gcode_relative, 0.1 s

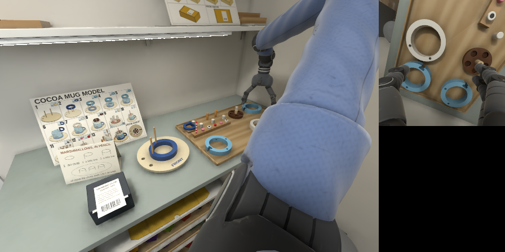R 196 -1067 127, -5 1 -100, 99 -10 -5, 147, tips 0 -85 177, 15 84 178, -15 84 178. Base. Head -60 32. Camera 96 -87 527, 43 -73 -53, -86 -51 0

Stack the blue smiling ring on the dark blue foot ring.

G91 G1 X2.5 Y-6.3 Z-1.8 A0.3 B-0.3 C7.9 S146.6
